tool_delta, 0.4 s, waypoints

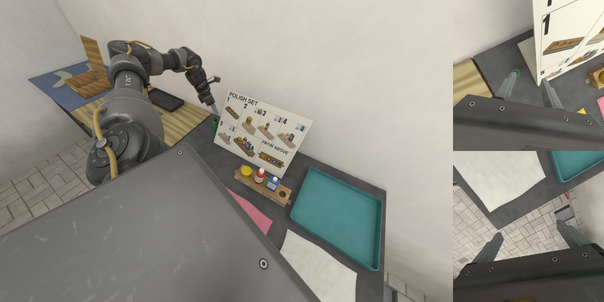R 467 509 -132, 0 100 0, 78 0 62, 110. L -65 513 717, 36 93 9, 29 -2 -96, 50. Base. Camera 709, 0 78 63, 100 0 0

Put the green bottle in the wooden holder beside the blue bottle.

R500501500500500500500 L483465555492504523500 B500500500
